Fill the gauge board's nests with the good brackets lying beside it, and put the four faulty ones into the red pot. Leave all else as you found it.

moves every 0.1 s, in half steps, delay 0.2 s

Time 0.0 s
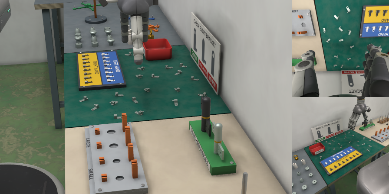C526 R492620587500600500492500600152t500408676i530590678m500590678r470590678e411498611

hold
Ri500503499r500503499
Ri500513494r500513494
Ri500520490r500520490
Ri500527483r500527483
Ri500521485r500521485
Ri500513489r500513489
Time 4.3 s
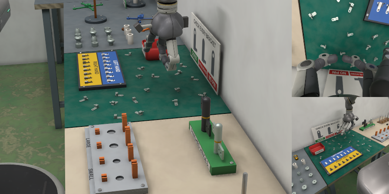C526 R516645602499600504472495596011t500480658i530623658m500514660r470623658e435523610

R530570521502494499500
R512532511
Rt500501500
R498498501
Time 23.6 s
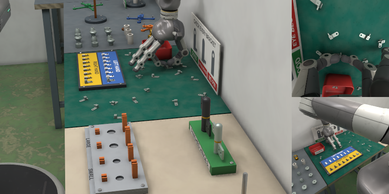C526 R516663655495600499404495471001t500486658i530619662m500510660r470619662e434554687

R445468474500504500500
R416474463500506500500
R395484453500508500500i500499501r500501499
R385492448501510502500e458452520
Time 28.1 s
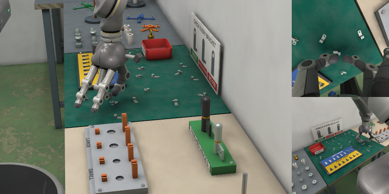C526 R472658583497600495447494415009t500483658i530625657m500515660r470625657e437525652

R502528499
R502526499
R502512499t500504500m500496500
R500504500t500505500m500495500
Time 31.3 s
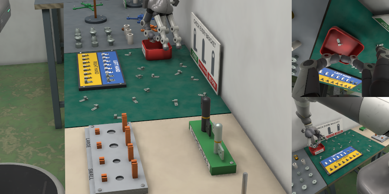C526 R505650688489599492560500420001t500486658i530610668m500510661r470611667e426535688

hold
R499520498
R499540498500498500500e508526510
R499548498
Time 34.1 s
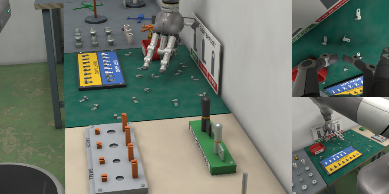C526 R521657646498600501445500416009t500483658i530624658m500515660r470623659e439548675

Rr500504496
hold
hold
R501514502502498499500r500503497
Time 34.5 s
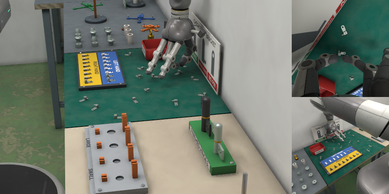C526 R526659643500600500432500427009t500483658i530625657m500515660r470622660e441552674

R499526503
R498524501
R500514500t500504500m500496500
Rt500505500m500495500
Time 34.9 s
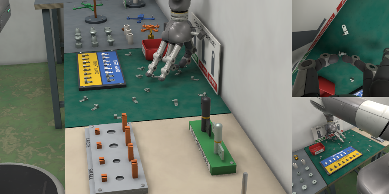C526 R526662643500600501432501426009t500483658i530625657m500515660r470621660e441553674

Rt500505500m500495500
Rt500504500m500495500
R498498501t500500499m500499499
R500488500t500501498i500496504m500497498r500501499
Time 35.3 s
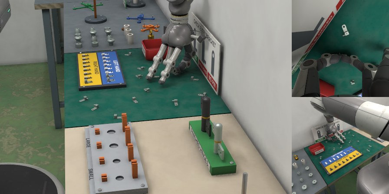C526 R526663643500600500432501426001t500486658i530625657m500511660r470621660e442554674

R496478499500496500500i500493506r500499501
R475472496500478500500t500502499i500493506m500497499r500498501
R451474491498456501500r500498501
R425480485498434501500i500495503
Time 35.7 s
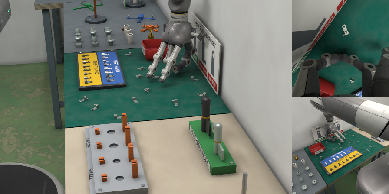C526 R525660643500600501435501424001t500486658i530620661m500510660r470619662e440549675

R406488483498418501500i500496503r500494504
R396492480498410501500i500495503m500497498r500494505
R396492480497408503500
R399492482497408503500i500497502r500497502
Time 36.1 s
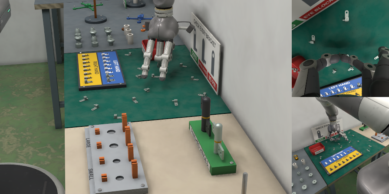C526 R508657640501600500483500401001t500486658i530614665m500510660r470615665e432530674

R399494482496408501500r500500499e461424465
R398496480498410501500e460428457
R396496480498410501500r500499500
R398496480498410501500
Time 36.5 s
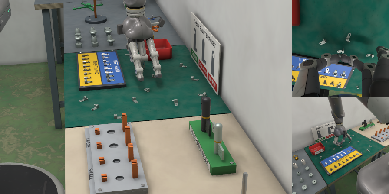C526 R485655636502600498551497414001t500486658i530611667m500510660r470611667e422512665

R397498482498410501500
R399500482498410501500
R401500481500412500500
R418502483500428500500
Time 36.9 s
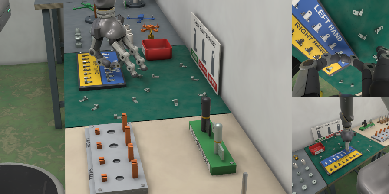C526 R462655632504600499594496467001t500486658i530611667m500510660r470610667e413499650

R443506488500450500500
R472506497501474502500
hold
hold
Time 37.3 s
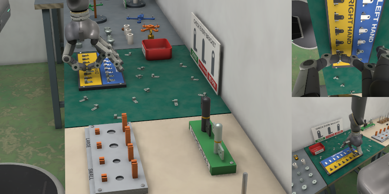C526 R447655629506600501599494515001t500486658i530611667m500510660r470610668e409494638

hold
R501514497499502503500
R501526496499504503500
R501524497
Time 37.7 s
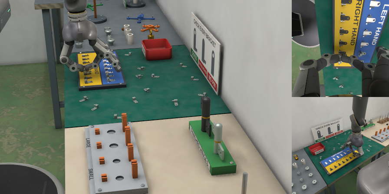C526 R446656629505600501599495516001t500486658i530611667m500510660r470610668e411495639

R499514498
R498506501
R501504502m500498499
Rt500501500m500499500
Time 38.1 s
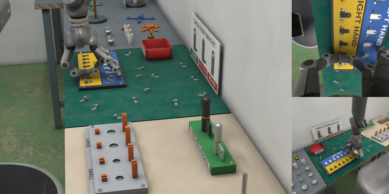C526 R446660628504600500599496514001t500486658i530611667m500510660r470610668e414497638

Rt500499500m500501500
Rt500497500m500502500
Rt500496500m500504500
Rm500503500
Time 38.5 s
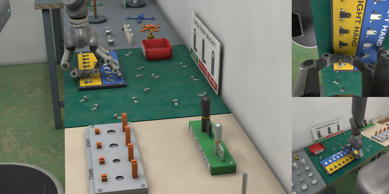C526 R447661628504600500599496514002t500486658i530611667m500511660r470610668e414498638

Ri500504497m500502500r500505497
Ri500509494m500501500r500509494
R500498500i500511492r500510493
R500488500i500508493r500509493
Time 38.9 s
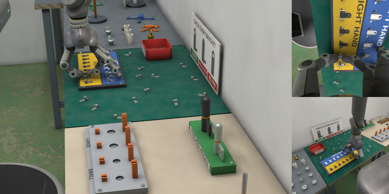C526 R447661628504600500599496514009t500482658i530613666m500514660r470613666e414498638

R501478496i500504496r500506495
R512474473500502500500i500504497
R525474443500504500500r500502498
R539484411500506500500i500504496
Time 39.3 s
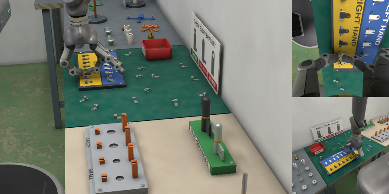C526 R447657628504600500599496514009t500482658i530620661m500515660r470623658e411496638

R551496388500508500500
R554504380500508500500
R554504380500508500500e535530448
R553504383499510498500e534534451
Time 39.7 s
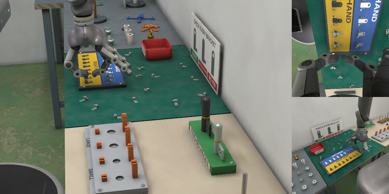C526 R456655607504600500600496509009t500482658i530624657m500515660r470624657e415499627

R553506381499510498500
R553508381499508498500
R552508385499508498500
R541510408499508498500
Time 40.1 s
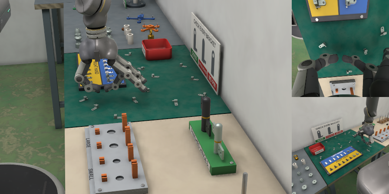C526 R468656580504600500600496502009t500482658i530624657m500515660r470624657e423507615

R528510433
R516506465497502499500
hold
hold
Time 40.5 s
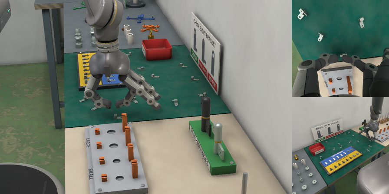C526 R476658562504600500600496498009t500482658i530624657m500515660r470624657e427514607

hold
R500516500499500498500
R501530502501498497500
R499526503
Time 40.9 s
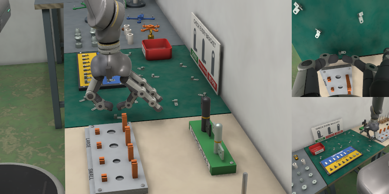C526 R476659562505600500600495498009t500482658i530624657m500515660r470624657e427515606

R500512500t500504500m500496500
Rt500505500m500495500
Rt500505500m500495500
R500500500t500505500m500495500
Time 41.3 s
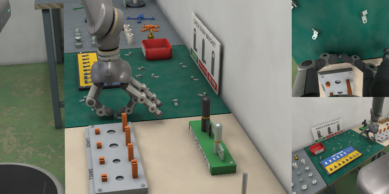C526 R476663562505600500600495499006t500484658i530624657m500513660r470624657e428517605

Rt500500499m500499500
R500490500t500501498i500497503m500497498r500497503
R500478506500498500500i500494505r500495505
R507470527499492498500t500502499i500493506m500496498r500493506
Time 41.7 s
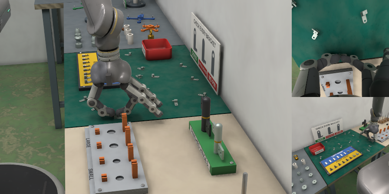C526 R476663562505600500600495499001t500486658i530624657m500511661r470624657e428516605

R515472556497484499500i500492506r500493505
R523482587496476499500i500492506r500496503
R530488608496472499500r500495504
R531490616497468499500e503486566
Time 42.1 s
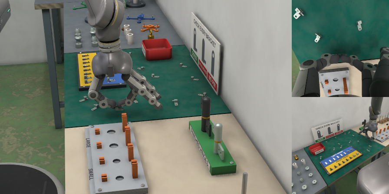C526 R478657570507600499600493508001t500486658i530616664m500510660r470616664e426511612

R532492618497468499500e501488565
R531490616497468499500e499490559
R531490616497468499500i500499501r500500499
R531490616499468496500
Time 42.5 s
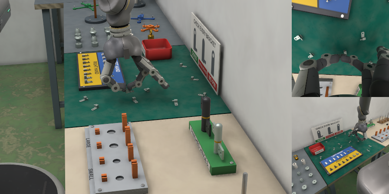C526 R485655596508600499595493531001t500486658i530612667m500510661r470612667e426508626

R532490618499468496500i500499501r500499500
R531488616499468496500
R531488616499468496500
R530490614499468496500i500501499m500496498r500499501
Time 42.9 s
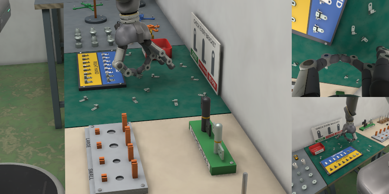C526 R492653622510599499584492554001t500486658i530611668m500510661r470612667e425507638

R531492616499468496500
R531492616499468496500
R531492616499468496500i500499500
R530494614499468496500e504518549
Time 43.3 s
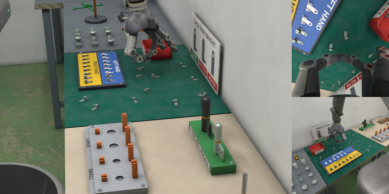C526 R500651647513599501568491573001t500486658i530612667m500510660r470611668e425509649

R532494614501468496500e506522549
R533496616501468496500e508526544
R530498612501468496500
R523502592501474496500
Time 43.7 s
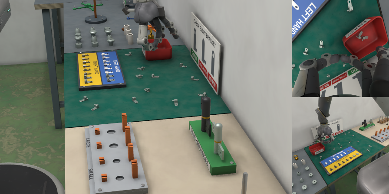C526 R507649673515599503548490587001t500486658i530610668m500510660r470611668e426513659

R517504564501482496500
R508502531501490497500
R503500508
hold
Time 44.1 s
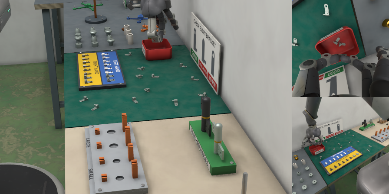C526 R512650691517598505532490594001t500486658i530610668m500510660r470611668e428518664

R500500500
R500504500
R499520498
R497538499
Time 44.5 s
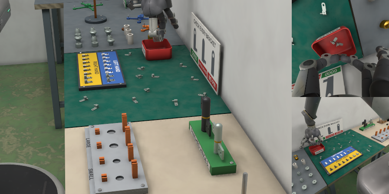C526 R512650691517598506531489594001t500486658i530610668m500510660r470611668e428518664

R498544501
R500540500
R501528497498500501500
R499520498t500502499m500497498
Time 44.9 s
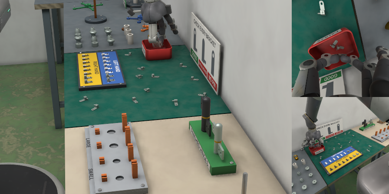C526 R511658691517598506531489594001t500486658i530610668m500510660r470611668e431523665

Rt500501500m500499500
Rt500499500m500501500
Rt500498500m500502500
hold
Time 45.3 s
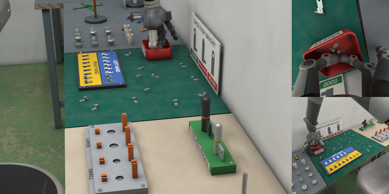C526 R511661691516599505531490594001t500486658i530610668m500510661r470611668e432525666

Rt500499500i500505497m500503500r500505497
R500498500
R500488500
R500474500i500502498r500501499
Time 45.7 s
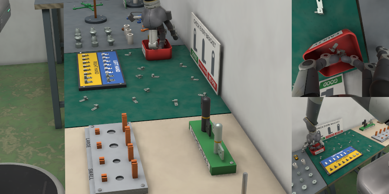C526 R511661691516599505531490594005t500484658i530613666m500512660r470614666e432525666

R500452500i500506496r500505496
R503436495500498500500t500498500i500507494m500502500r500507494
R510442473499486498500i500506495r500507494
R522460446500474494500i500504496r500505496
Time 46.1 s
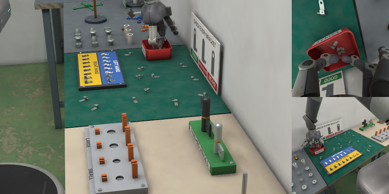C526 R511654691516598505531490595006t500484658i530619662m500514661r470618663e429519664

R532480415499460492500i500503497
R541492395499448490500i500503497
R543504390501444489500
R543512390502444489500i500503497
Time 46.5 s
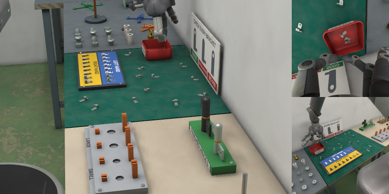C526 R517646677520598509507490599010t500483658i530619662m500515661r470624657e431515648

R544516392502446489500i500503497
R546520392503446490500e523546382
R545526390505446490500i500505496r500500499e521562381
R545530390507444489500e517578380
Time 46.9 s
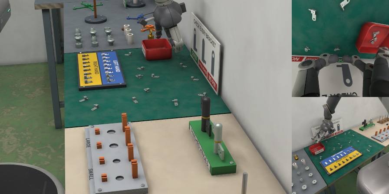C526 R526649653522596518464490593010t500483658i530616664m500515661r470624657e437522622

R537536405508452491500i500506495r500501499e513582401
R528542432506466494500i500505496
R516532465503480495500i500505496
R504512488
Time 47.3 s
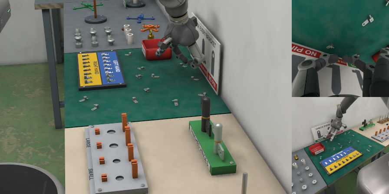C526 R535656631518593531432489573010t500483658i530621661m500515661r470625656e440539601

hold
R500498500
R500502500i500502498
R501514502
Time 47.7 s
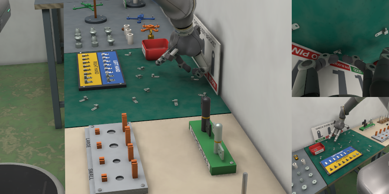C526 R536659629518593532428490568010t500483658i530623659m500515661r470625657e440542599

R501526504
R501526502
R500516500i500503497
hold
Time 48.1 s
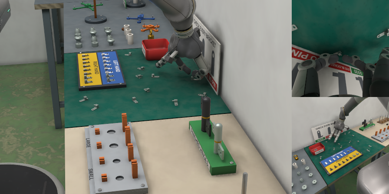C526 R536662629518593532428490568010t500483658i530623659m500515661r470625657e442544599

Rt500503500i500502498m500497500
R501500502t500505500m500494500
hold
Rt500500499m500499499
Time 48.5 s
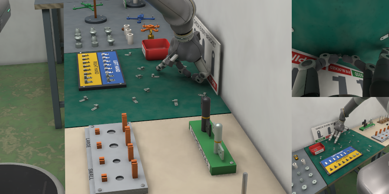C526 R536664629518593532428490568007t500484658i530622659m500514661r470625657e442545599

Rt500501499i500501499m500496497r500497503
Ri500499501r500493506
Rt500502499i500497502m500496498
Ri500497502r500495504
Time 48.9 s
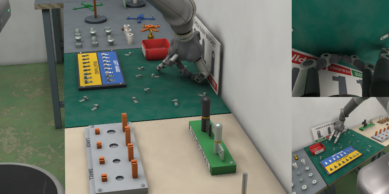C526 R536664629518593532428490568004t500485658i530621660m500512661r470624658e442545599

R500498500i500498502r500495504
R500490500i500494504r500495504
R498480501i500495504
R480474509500494500500
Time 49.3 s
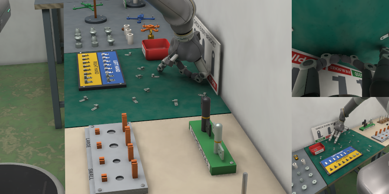C526 R536663629518593532428490568002t500486658i530618663m500510660r470616664e442544599

R452472520500488500500t500502499i500497502
R424478532500480500500i500499500
R402488542498474501500e464450474
R392494549498470501500i500499500e461460465
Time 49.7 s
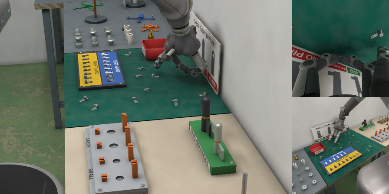C526 R529658632517593533424491564002t500486658i530612667m500510660r470613666e437535597

R392494549500468500500e461464467
R391494547500468500500e465474465
R392496549500470500500
R392496549500470500500
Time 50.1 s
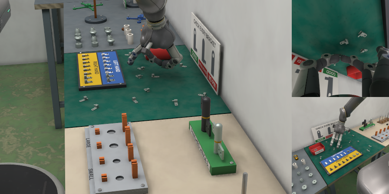C526 R506656643510593535411493545001t500486658i530610667m500510660r470613666e428527590

R392496549500470500500e473478484
R390496550501470502500
R391496547501470502500
R392498549500470500500
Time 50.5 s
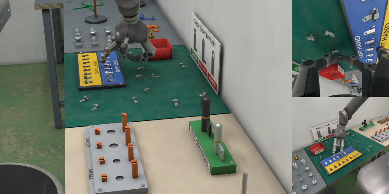C526 R482655654503593536403494524001t500486658i530610667m500510660r470613666e422520588

R392500549500470500500e488484502
R391500547502470499500e492490501
R393500547502470499500e495486516
R410502541500474500500
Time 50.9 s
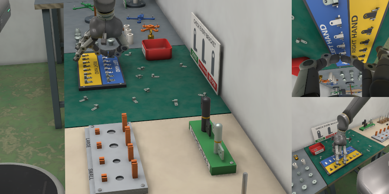C526 R457655665495593535400495501001t500486658i530610667m500510660r470613666e419516590

R434506531501482502500
R463504517501490502500
hold
hold
